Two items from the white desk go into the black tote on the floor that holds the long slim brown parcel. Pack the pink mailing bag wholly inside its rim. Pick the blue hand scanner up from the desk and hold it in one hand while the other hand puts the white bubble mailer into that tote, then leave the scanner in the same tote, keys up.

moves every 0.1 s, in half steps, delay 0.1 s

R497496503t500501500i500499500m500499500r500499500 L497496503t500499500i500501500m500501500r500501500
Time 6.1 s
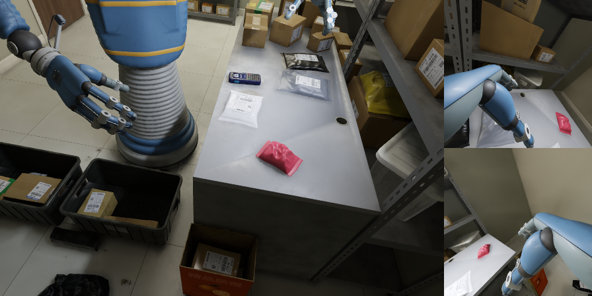C547 R434635417577560521533490406154t526483696i537667699m507668700r478668694e312524482 L604611545476563426403488522154t526517696i537333699m507332700r478331694e533496555

R493496504498498501500t500509502i500491501m500491500r500491500 L496496495500502497500t500491502i500509501m500509500r500509500
R488492505493494504500t500512502i500487501m500488500r500488500 L493494482502506493500t500490501m500512500r500512500
R477486507487490509500t500515501i500487500m500488500r500488500 L487494464502514487500t500492501i500506500m500505500r500505500
R465478509479484513500t500511500i500488500m500488500r500488500 L481492442506522482500t500499500i500501500r500504500
R455470510475480517500t500509499i500488500m500488500r500488500 L477492427506528476500t500496501i500504501m500501500
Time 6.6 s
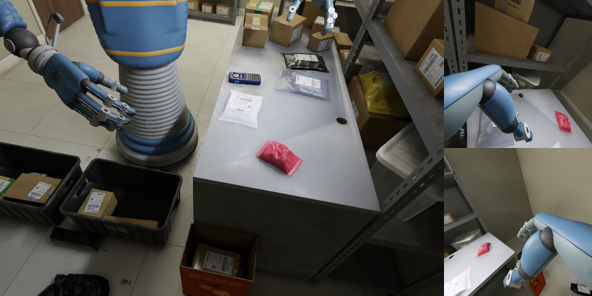C547 R431634418575563520537487408128t527498699i537651700m507654700r478654694e312523483 L603611541475565428404492527139t527507698i537343699m507342700r478341694e531496554

R452466512473476518500t500510500i500489500m500488500r500488500 L475492416508532472500t500499500i500502500m500504500e455520449
R448466513473474521500t500505500i500495500m500495500r500495500 L474490412506532471500t500496500i500503500m500501500e451522447
R449466515472472522500t500505500i500497500m500495500r500495500 L474492412506534471500t500493501i500504500m500501500e451524447
R447468515469472522500t500503500m500496500 L471492411506534471500t500501500i500499500m500501500e450524451
R448468516470472521500t500499500i500499500m500499500r500497500 L471490411506534471500e449524454
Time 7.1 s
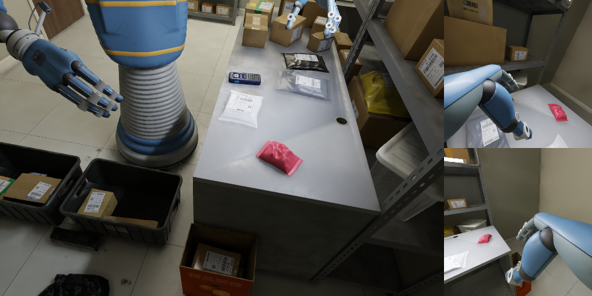C547 R420628420561577518555475420104t527509698i537639700m507641700r478641694e309513489 L597610523473575439414509549130t527501699i537348700m507344700r478344694e522499545

R448468516470474521500t500504500i500496500m500499500 L471490411506532471500e445526452
R448468516472474522500t500499500i500499500 L471490411503532470500
R448466516472474522500t500504500i500498500m500498500 L471492411503532470500
R449466518472472522500t500501500i500501500m500499500 L472492410503534470500
R449468518470472521500 L472490410506532471500
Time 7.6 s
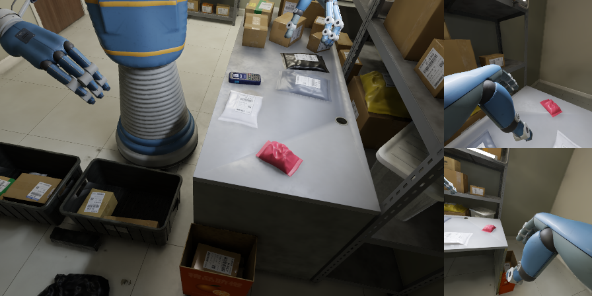C547 R408622422545589508573468440100t527512698i537636700m507638700r478639694e308502497 L592610503476583450433524571135t527505698i537345700m507344700r478344694e511504536

R446470518472472522500 L471490411506532471500e447534461
R446470518472474522500i500501500 L468492411506532471500e447536461
R446470518472474522500 L468492411505534469500e452538463
R448470519472474522500 L468492411505534469500e456534467
R448470519472472522500 L469492413503532470500e457536469
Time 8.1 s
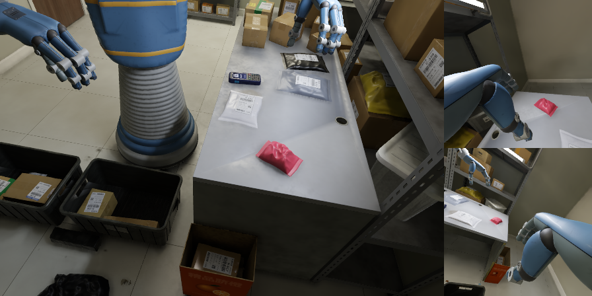C547 R396617425530595494588470463100t527512698i537637700m507638700r478639694e307492506 L586609484484591461460531586135t527505698i537345700m507345700r478344694e500509528

R448470519472472522500 L471492411503532470500
R448472519472472522500e513466534 L471494411503532470500
R448472519470474523500e510468533 L471494411505532469500
R448472519470474523500e509470535 L471494414505532469500
R449472521472474522500e503474534 L471492414505532469500
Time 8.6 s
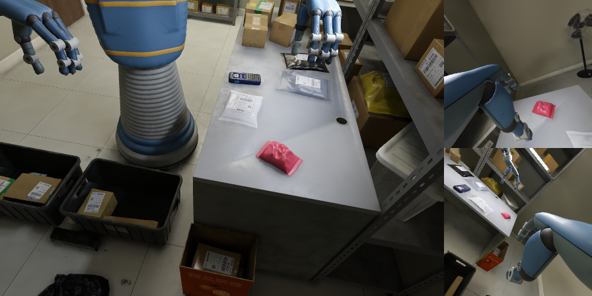C547 R384611427517595476597479488100t527512698i537638700m507638700r478639694e305484516 L580609464495595468491531595135t527505698i537345700m507345700r478344694e491515523

R450474519475476519500e502478530 L471492414503534470500
R458478515478480517500e504482523 L469494413503534470500
R468484512485486513500 L471494414503532470500
R481490509491490511500 L471496414503532470500
R491494505497496505500 L472496416503532470500
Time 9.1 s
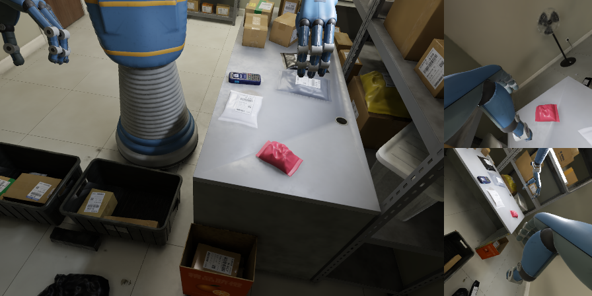C547 R374607430511591461599491506100t527512698i537638700m507638700r478639694e301478526 L574609445509596473522524594135t527505698i537345700m507345700r478344694e484522519

L472494413503534470500
L472494416503532470500
R500496503 L473494417503532470500
L474494424502530472500
L479494436500526476500
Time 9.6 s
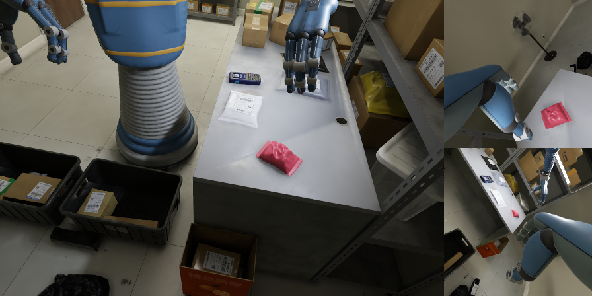C547 R374607430509591460599493507100t527512698i537638700m507638700r478639694e302477527 L569608426523594475550511586135t527505698i537345700m507345700r478344694e482529516

L483496453498520483500e509534489
L492496473498512489500
hold
L503496500
hold
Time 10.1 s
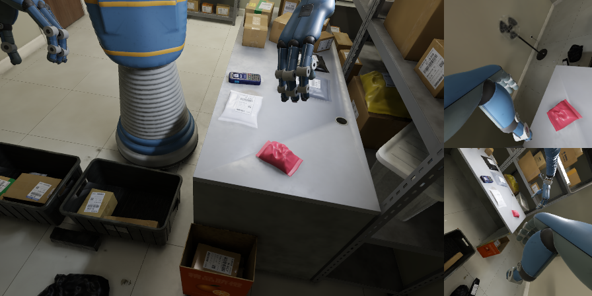C547 R374607430509591460599493507100t527512698i537638700m507638700r478639694e302477527 L566608417530591473561503579135t527505698i537345700m507345700r478344694e482533514

hold
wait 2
R501494504 L502496506
L504496507
hold
hold
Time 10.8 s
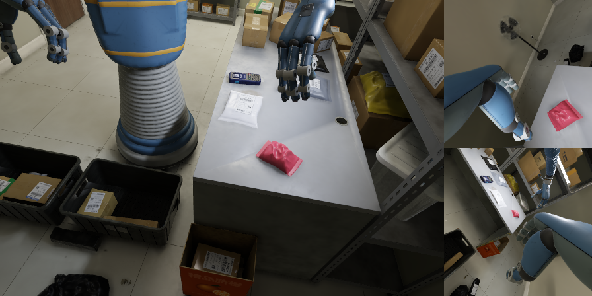C547 R374606430509591460599493507100t527512698i537638700m507638700r478639694e302477527 L566608417530591472561504580135t527505698i537345700m507345700r478344694e482533514

hold
hold
R501498504
R501504504e508516485 L501504504e513520497
R501514504e508526485 L501516504e513530497
R500528503e510540484 L500530503e513544497
